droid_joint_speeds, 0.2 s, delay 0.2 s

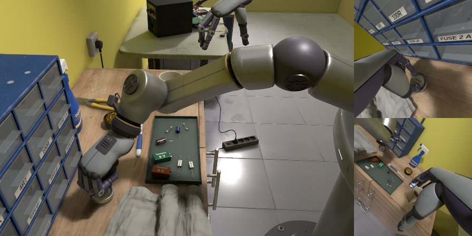R joints -36 25 102 -37 32 31, 516 -1 240, 0 0 -100, 88 47 0, 106, tips 16 -12 136, 28 115 137, 6 116 138, -18 116 134. L joints 8 55 68 -73 52 102, 700 448 36, 5 2 -100, -41 -91 -4, 3, tips 17 -34 136, 24 -72 138, 5 -36 99, -11 -30 88. Camera 394 842 565, 25 -78 -58, -95 -30 0

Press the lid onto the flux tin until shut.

[0.00, -0.01, 0.02, -0.01, -0.01, 0.01, 0.00, 0.000, 0.000, 0.000, 0.000, 0.000, 0.000, 0.000, 0.000, 0.000, 0.000, 0.000, 0.000, -0.05, -0.09, -0.12, 0.17, 0.09, -0.23, 0.73, -0.001, 0.013, 0.001, 0.000, 0.000, 0.000, 0.000, 0.000, 0.000, 0.000, 0.000, 0.000]
